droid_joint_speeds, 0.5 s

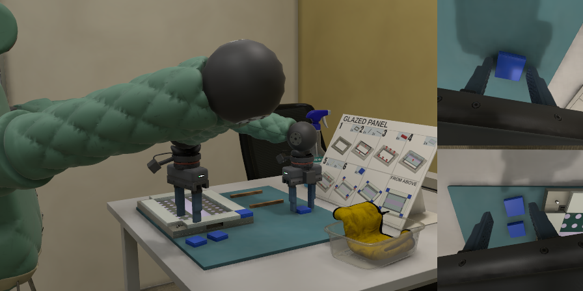R joints 113 41 -112 135 -83 74 69, 523 -88 94, 0 0 -100, -36 93 0, 56. L joints 96 24 -105 79 97 -79 -28, 906 49 29, 0 0 -100, 99 13 0, 53. Torso joints 490. Camera 233 -1225 476, 31 94 -18, 95 -32 -3

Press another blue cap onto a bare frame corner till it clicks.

[0.00, 0.00, 0.00, 0.00, 0.00, 0.00, 0.00, 0.49, 0.00, 0.00, 0.00, 0.00, 0.00, 0.00, 0.00, 0.73, 0.000]
